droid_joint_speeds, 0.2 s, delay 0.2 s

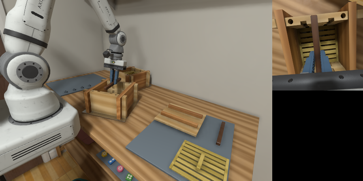R joints -2 18 127 0 44 -22, 423 14 160, -17 0 -99, -40 92 7, 13. Torso joints 546. Base. Camera -15 -554 413, 68 62 -39, 68 -73 2

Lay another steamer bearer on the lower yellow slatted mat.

[-0.13, 0.00, 0.03, 0.02, -0.02, 0.08, 1.00, 0.000, 0.000, 0.000, 0.00]
